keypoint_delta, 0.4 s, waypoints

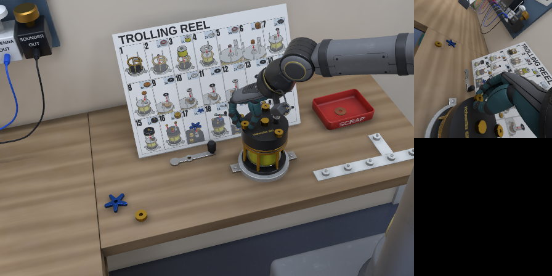R 44 696 741, 2 100 0, -88 1 47, 10, tips 12 28 104, 20 52 105, 5 50 105. Base. Camera 1658, -4 70 71, 100 6 0

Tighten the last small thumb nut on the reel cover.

R501500500473500492519500503t501514496i499494498m500495498 B500500500
